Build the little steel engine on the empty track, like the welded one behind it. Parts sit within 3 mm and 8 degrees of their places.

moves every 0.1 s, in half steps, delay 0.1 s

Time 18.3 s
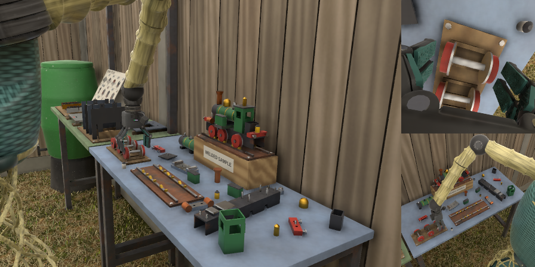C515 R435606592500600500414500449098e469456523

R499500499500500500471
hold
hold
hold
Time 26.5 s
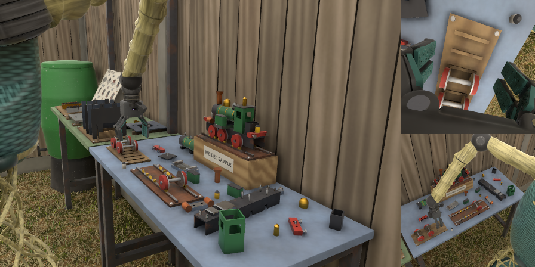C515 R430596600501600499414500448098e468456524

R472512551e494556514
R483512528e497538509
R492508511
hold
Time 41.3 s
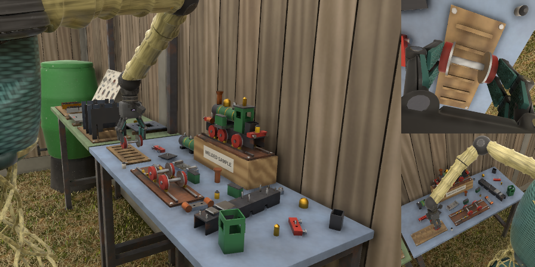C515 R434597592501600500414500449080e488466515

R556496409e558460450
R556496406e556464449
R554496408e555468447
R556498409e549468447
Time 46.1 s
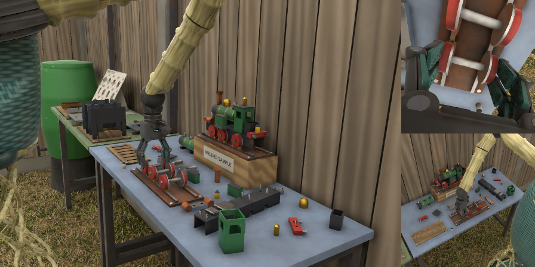C515 R460605548500600500414500449080e512455492

hold
hold
hold
hold
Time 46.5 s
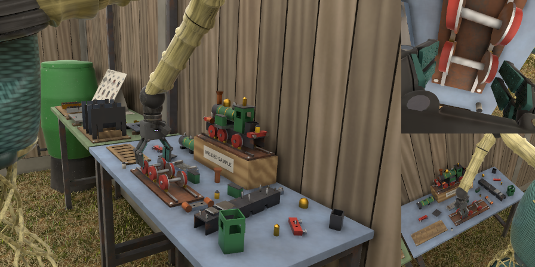C515 R460605548500600500414500449092e512455492

hold
R499488499
R500476497e505486483
R506468491
R515464481500502500500
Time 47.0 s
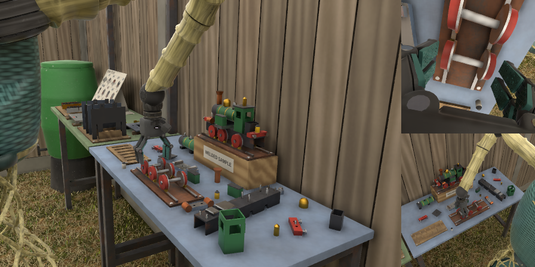C515 R460601547500600500414500449092e513452489

R534468466500508500500
R548480446499516501494e536478443
R556488434499526501500e540478433
R559492434500534500490e535480436
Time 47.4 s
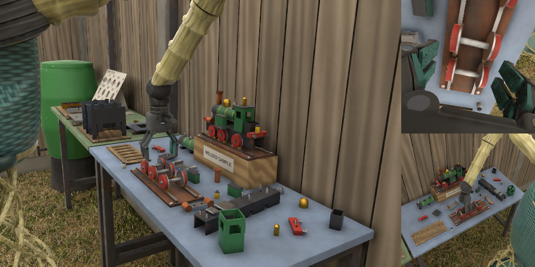C515 R470596537500600500409500459085e519446477

R555496439500536500500e531484440
R550496443500538500496e529486442
R549498444499538499500e526488445
R552498444499538499496e525490443
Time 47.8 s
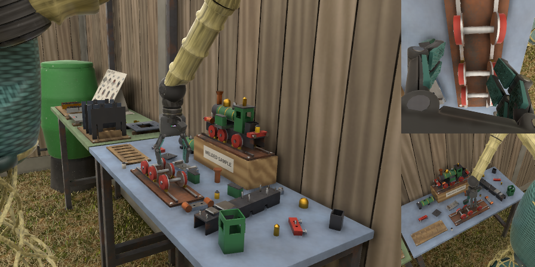C515 R481595524500600500401500487077e526443464

R550498443500538500500e525494440
R550498443500536500493e525492438
R550498443499536499500e523494436
R549500444499538499500e522496435
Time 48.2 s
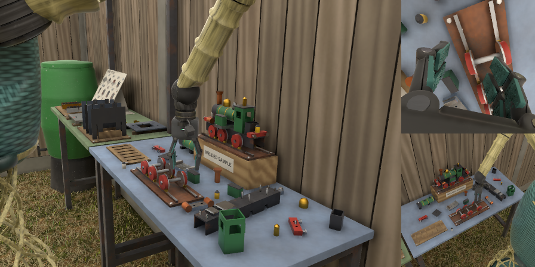C515 R491595513500600501401500511066e530441454

R550500443499538499500e521496433
R552498444500538500500e518496433
R550498443500538500500e518496428
R550498443499538499500e515498428
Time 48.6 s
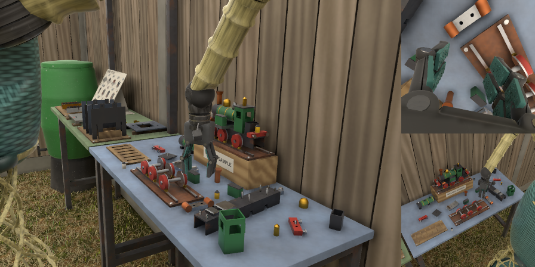C515 R503595499500600501410500543066e536440435

R549498444499536499500e513500429
R550500443500536500500e511500429
R555500439500538500500e509500422
R557500436499536499500e508504418
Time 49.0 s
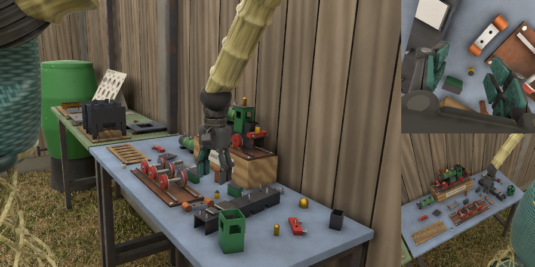C515 R515594486500600501425500566066e538441418

R557502436499528499500e505506424
R552506442499518499500e502506432
R536510457500510500500
R521512476
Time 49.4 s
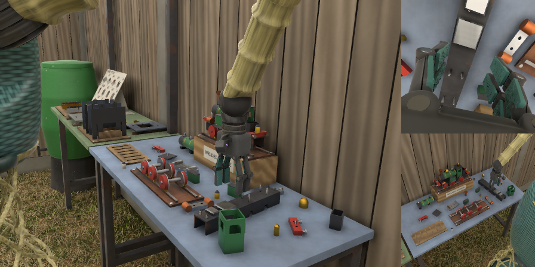C515 R525596474500600501436500577066e539442403

R510508490
hold
R499498501
hold
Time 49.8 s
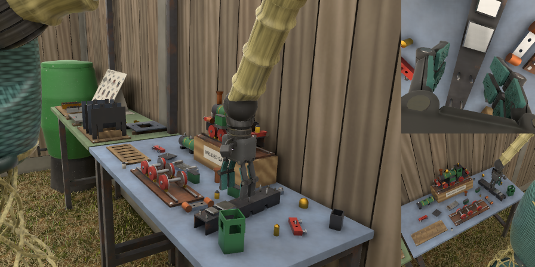C515 R527597473500600500436500577066e539443402

hold
hold
hold
R497498503
hold
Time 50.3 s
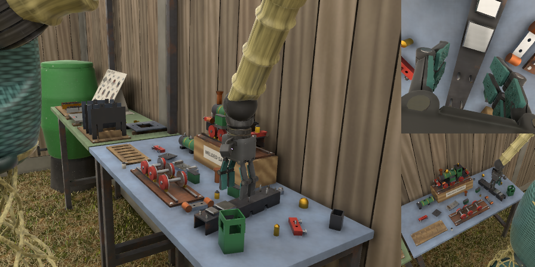C515 R527597473500600500436500577066e539443402

hold
R500500500
hold
R499502501
R496508501
R494516503
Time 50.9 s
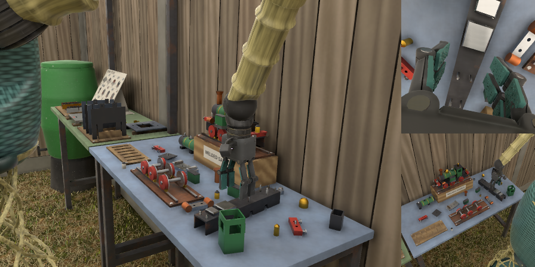C515 R527597473500600500436500577066e539443403

R493524504499498501500
R494530503
R496536501e510528515
R500534500
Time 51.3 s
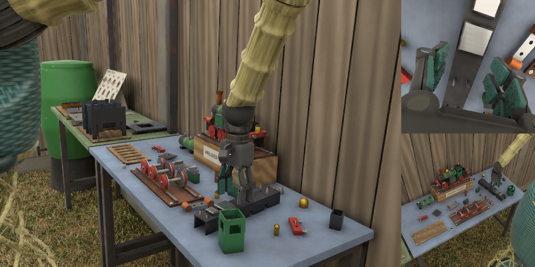C515 R525603473500600500436500576066e541447407

R500524500
R499512501
R499504501
hold
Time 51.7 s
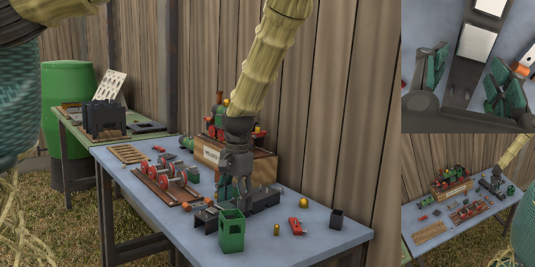C515 R526608473500600500436500577066e542450409

hold
R500498500500500500473
hold
hold
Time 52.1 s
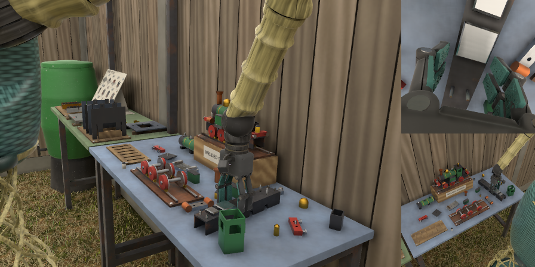C515 R526608473500600500436500577061e542450409

hold
hold
hold
R499488501
R499472501
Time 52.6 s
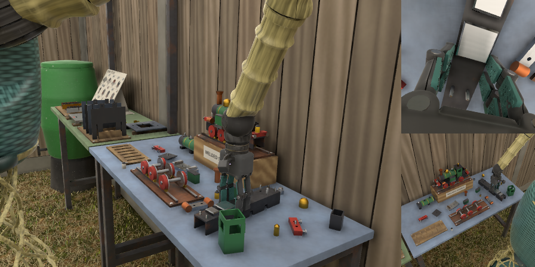C515 R526608473499600499436500577050e542450409

R499444501
R494424503e484452462
R480420509501498496500e483456472
R465436516500492497500e484462496
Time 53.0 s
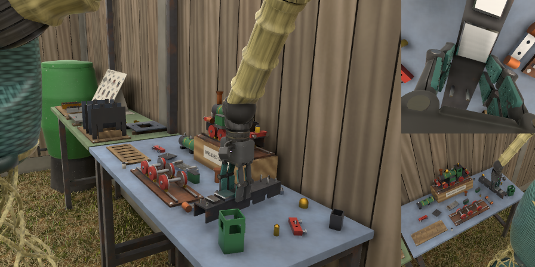C515 R525597474499600499436500576050e540444405

R448456525501480499500
R435468529500472500500
R435474526500466500500
R439480525501464499500e492488543
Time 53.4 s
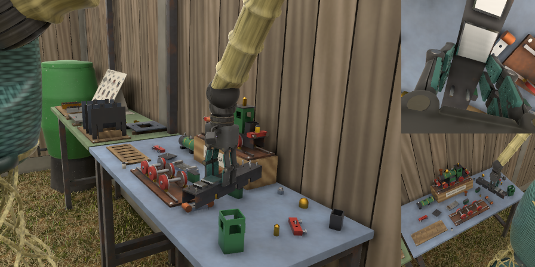C515 R512589479500600499422501562050e537436411

R441484523501464499500
R444484523501464501500
R444486526501462501500
R445484530501462499500
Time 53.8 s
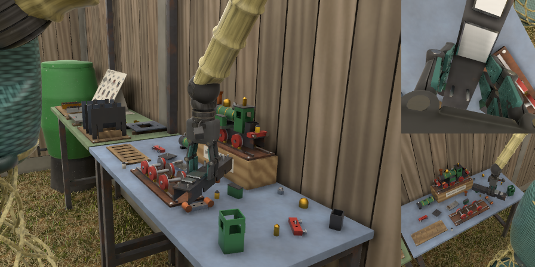C515 R500588484500600499407500537050e535434422

R445484533501464499500e486492557
R448484536500464500500e485494555
R454484539500464500500
R458484543503464500500
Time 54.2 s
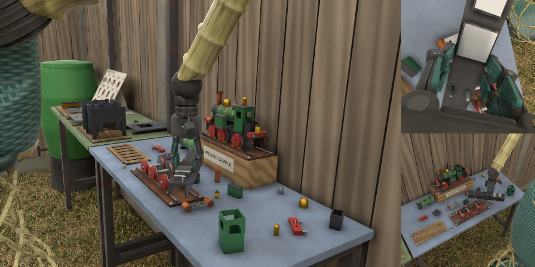C515 R489587492500600498400500509050e532432436

R459482547503464500500
R464482548500464500500
R471482553500464500500e476496550
R475484557503464500500e481500543
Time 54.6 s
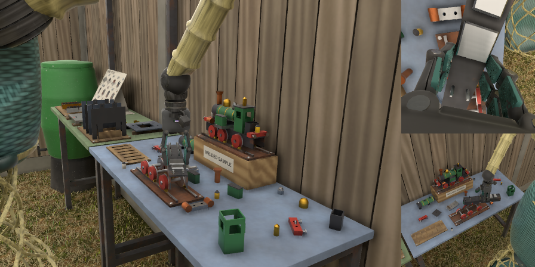C515 R482585503501600498402500480050e526430450

R478484557504464501500
R479484561503464500500
R478486565501470499500
R477490570503478500500e482514544
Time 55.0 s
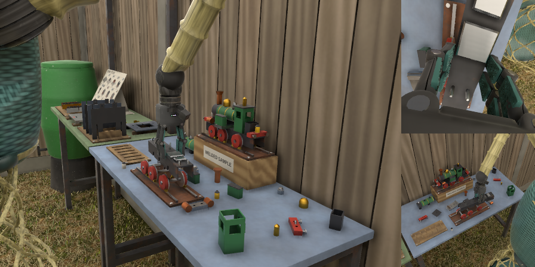C515 R477583516501600498411500455050e521429461

R479502555504486501500e490522533
R489512534
R494518514
R499516504
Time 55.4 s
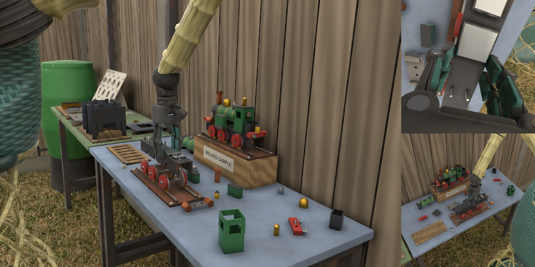C515 R475587525501600500414500449050e520434468

R499508499500500500500
hold
hold
hold
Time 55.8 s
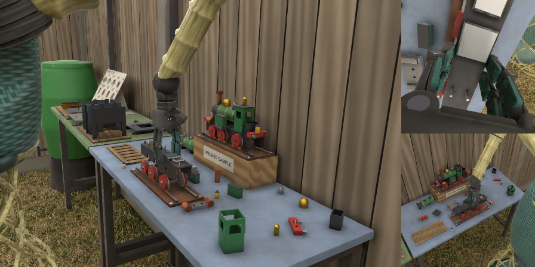C515 R475589525501600499414500449050e520435470

hold
R500490500501500501500
R499490499
hold
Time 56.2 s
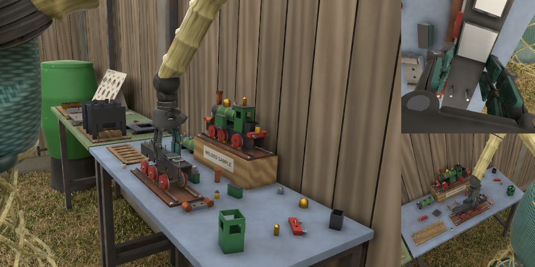C515 R475589525501600499414500449050e520435469

hold
hold
hold
R497496500501500501500
R496500501503500503500
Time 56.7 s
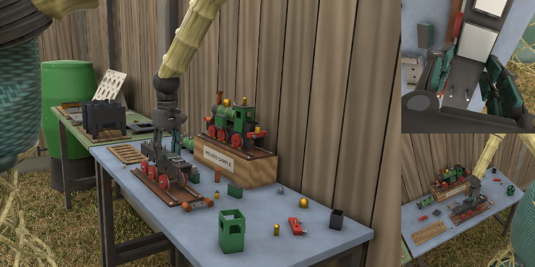C515 R475590524500600499414500449050e520436469

R497500500
R499500499
R497500500
R497502500
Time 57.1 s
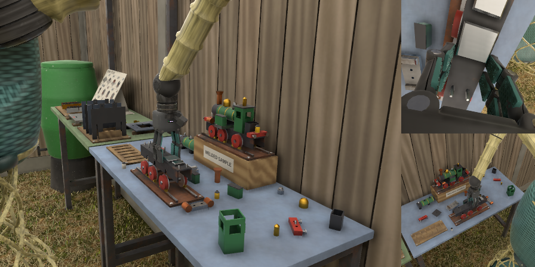C515 R474592525499600500414500449050e520437470

R500502500
R500504497e503516503
R500506497e499512507
R497504500497500500500e496512510
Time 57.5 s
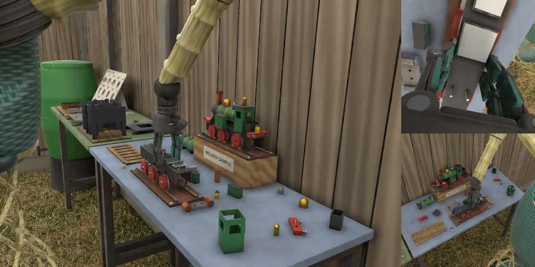C515 R474594524500600500414500449050e521440471

R497500503
R500498500
R500500497
R499502499
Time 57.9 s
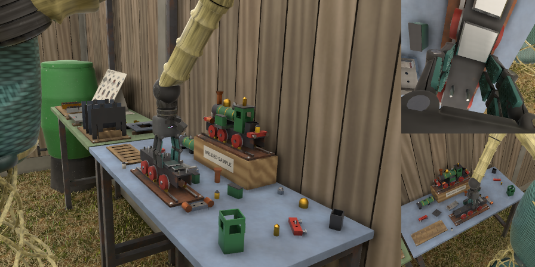C515 R474596524499600499414499449050e521441472

R499502501
R499502501
R499502499
R499502499
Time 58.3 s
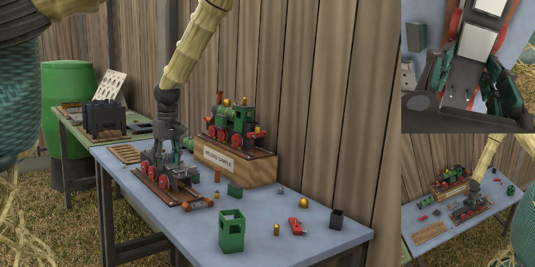C515 R474599525499600499414499449050e521443473

R499502499
R497500500
hold
hold
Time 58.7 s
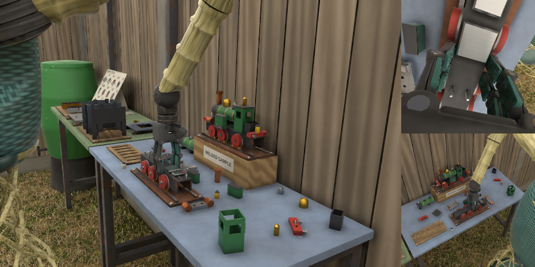C515 R474600525500600499414499449050e521444474

R499494499
hold
hold
hold
hold
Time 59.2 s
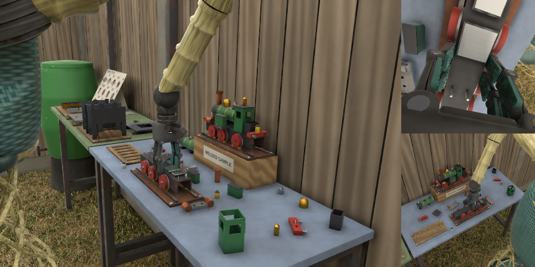C515 R474600524500600499414499449050e521444474

hold
R499492499
hold
hold
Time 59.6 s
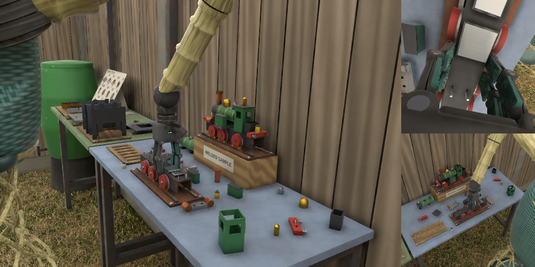C515 R474600524500600499414499449050e521444474

hold
R499492501501500501510
R499500501500500500500
hold
R500502497
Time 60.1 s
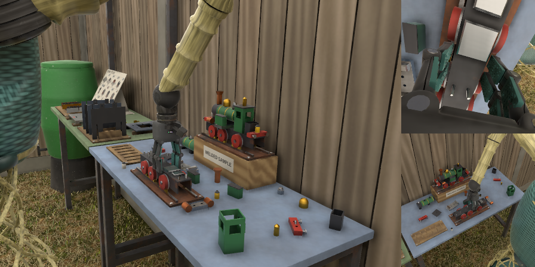C515 R474600525500600499414499449060e520444475

hold
hold
hold
R499498501
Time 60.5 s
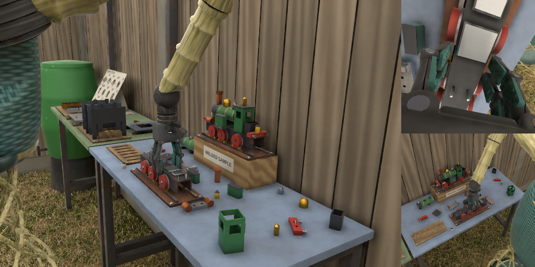C515 R474600524500600499414499449060e521444474

R499490501
R499476501
R501458504
R504446516500498500500e503468475
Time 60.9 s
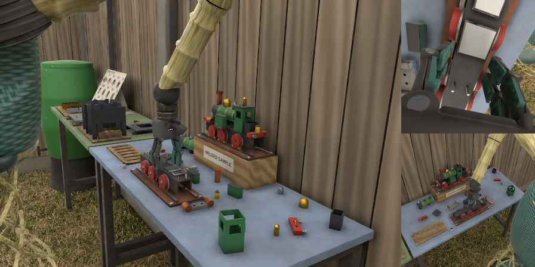C515 R474595525500600499414499449060e520440472

R513448541500496500500e501480482
R522460569500494500506e500496497
R528476589500492500500e497512514
R529488599500490500500e497524523
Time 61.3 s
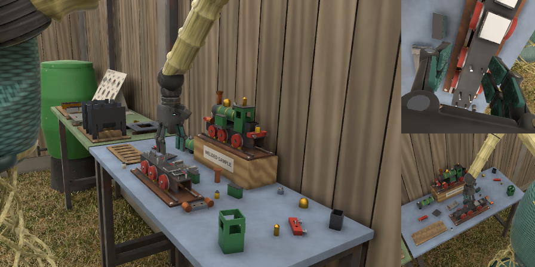C515 R479586538500600499417500445066e520438471

R529504599500488500500e496540533
R532518596501488499500e495550540
R526540582501490499500e493558544
R522558566501492499500e491562544
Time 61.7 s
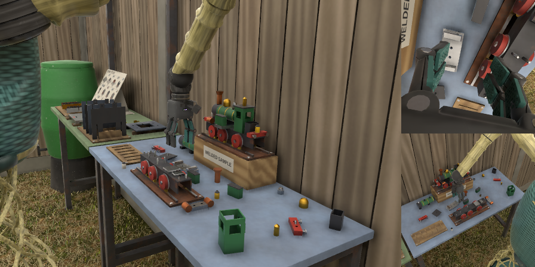C515 R485590558500600499422499438066e519449480

R513570544501492499500e490566541
R507572524501494499500e493556530
R504558510e495544523
R500536503
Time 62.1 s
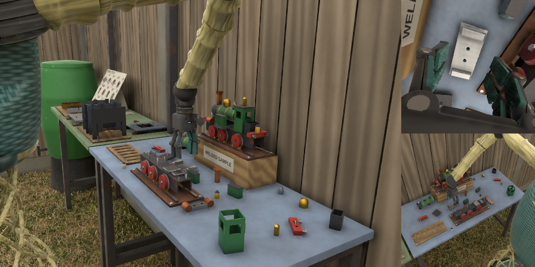C515 R487604565500600499424499435066e518462487

R499516499
hold
R500500500
hold
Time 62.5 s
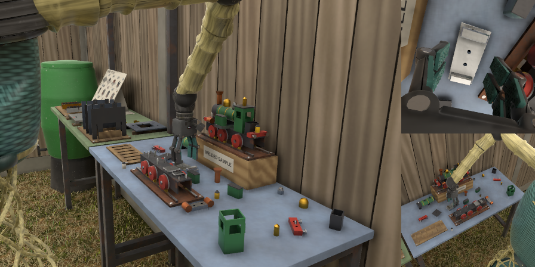C515 R487606565500600499424500435066e517463487

hold
hold
R497506500
R499516501
R499530501
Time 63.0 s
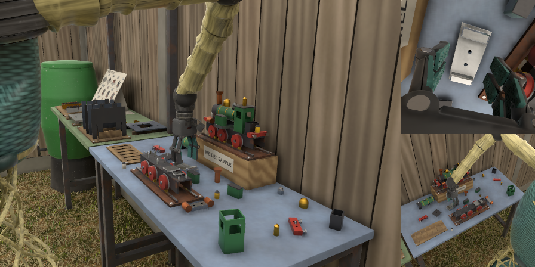C515 R487607565500600499424500435066e517464488

R499538501
R500532500503498500500
R500522500e501516501
R499510499500500500500e501514501
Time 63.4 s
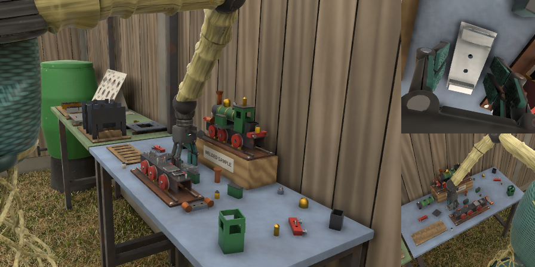C515 R487614566500600500425500434066e516469490

hold
hold
R500498500500500500473
hold
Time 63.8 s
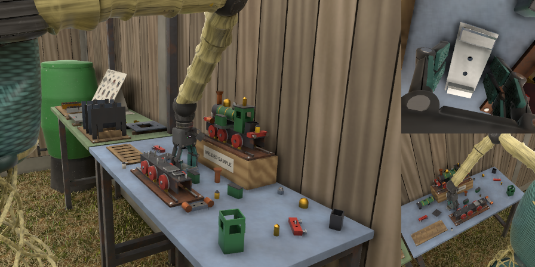C515 R487615565500600500425500434065e517469490

hold
hold
hold
hold
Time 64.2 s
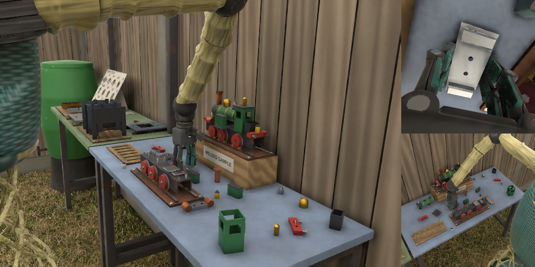C515 R487615565500600500425500434049e517469490

R500488500
R500474500500498500500
R499456499501492499500
R496444496500484500500e508464480
R494438494500476500500e513468476
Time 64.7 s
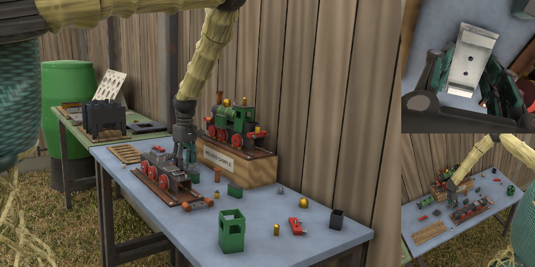C515 R487611565500600500426500432049e517465489

R494444492500468500500
R494452489500464500500
R491456486500464500500
R489458483500464500500
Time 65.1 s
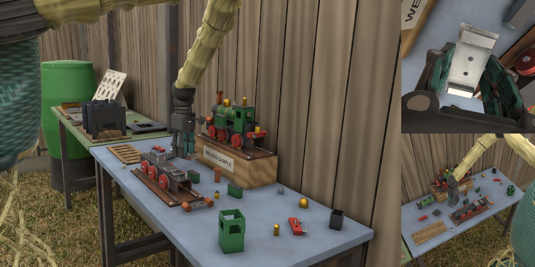C515 R486599563500600500446500416049e519457483

R486460480500462500500e510482479
R484466476499462501500
R486468475499464501500
R483470472500464500500
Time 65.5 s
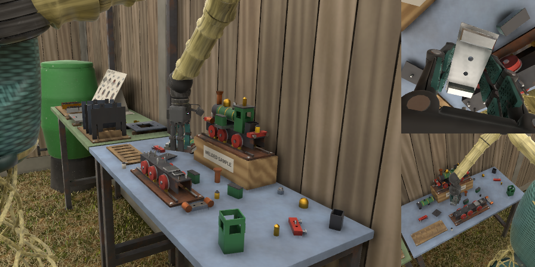C515 R483591558500600500472500404049e522452477

R480474469500464500500
R478478468499464499500e507488482
R481480468499464499500e508490480
R480484466500464500500
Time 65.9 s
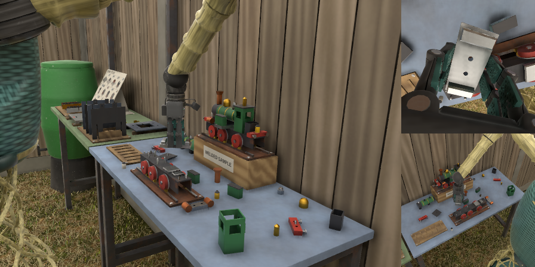C515 R479587552501600500499500400049e523449473

R478488465499462501500
R477488463500462500500
R477490463500464500500
R477492463500466500500e506494486
